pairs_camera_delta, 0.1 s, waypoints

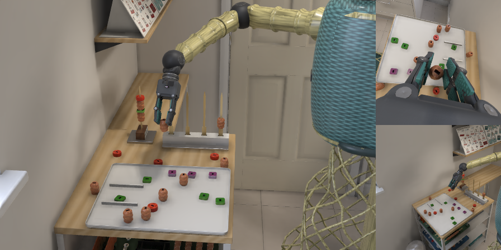R -91 -22 1916, -16 97 -20, -97 -11 22, 32. Base. Camera 1049, 0 -90 -43

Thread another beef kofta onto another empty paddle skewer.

position x=+30 y=-35 z=+27 rotation rx=-0.2 ry=-5.6 rz=-3.3 grip=-10
